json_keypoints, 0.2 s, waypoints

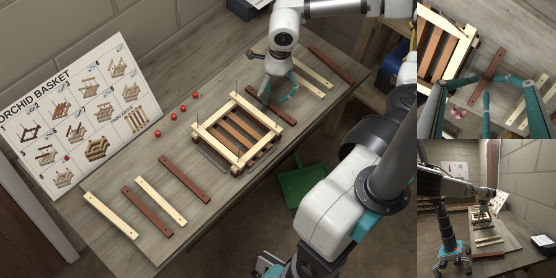R 425 -322 65, 0 1 -100, 0 -100 -1, 41, tips 0 -27 200, 24 14 200, -24 13 199. Base. Camera -75 430 1264, 38 -36 -85, -70 -71 -1
{"arm": {"points": [425.0, -322.6, 185.5, 425.4, -291.1, 65.6, 425.2, -352.6, 65.3], "thumb": [0.0, -27.0, 199.6], "index": [23.9, 13.6, 199.7], "middle": [-23.6, 13.2, 199.2]}, "base": [0.0, 0.0, 0.000]}

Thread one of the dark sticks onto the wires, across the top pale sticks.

{"arm": {"points": [425.3, -322.0, 180.5, 426.0, -290.8, 60.7, 425.7, -352.3, 60.4], "thumb": [0.0, -27.1, 199.6], "index": [24.2, 13.0, 199.6], "middle": [-23.9, 12.8, 199.1]}, "base": [0.1, 0.0, 0.000]}
